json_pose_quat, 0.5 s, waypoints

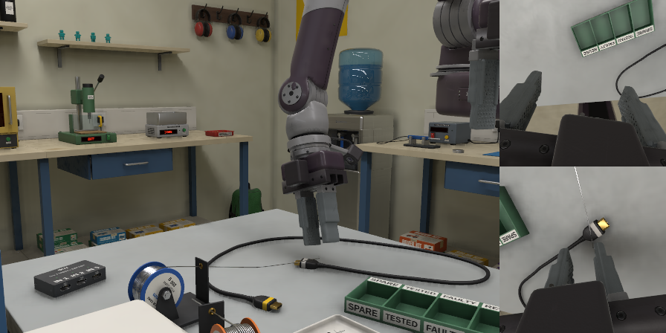R 441 -87 895, 5 38 -93, 29 -89 -34, 28. L 371 183 1082, 0 0 -100, 0 -100 0, 94. Camera 809 515 1110, -38 -91 -15, -92 38 0
{"right": {"position": [0.441, -0.087, 0.895], "rotation": [0.185, -0.971, -0.141, -0.054], "gripper": 0.028}, "left": {"position": [0.371, 0.183, 1.082], "rotation": [0.000, 1.000, 0.000, -0.001], "gripper": 0.094}}

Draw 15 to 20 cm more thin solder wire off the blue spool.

{"right": {"position": [0.440, -0.094, 0.917], "rotation": [0.182, -0.972, -0.141, -0.055]}}
